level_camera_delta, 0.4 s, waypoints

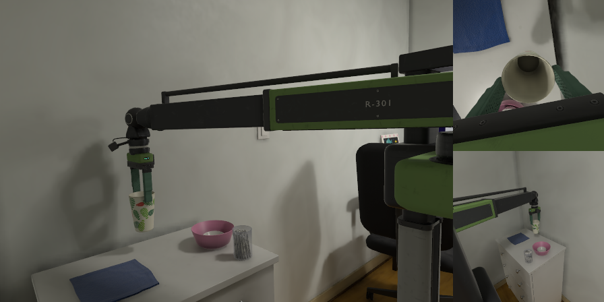R -292 235 969, 0 100 0, -62 0 78, 83. Camera 426, 0 10 100, 100 4 0

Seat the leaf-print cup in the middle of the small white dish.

R649500521500500500494
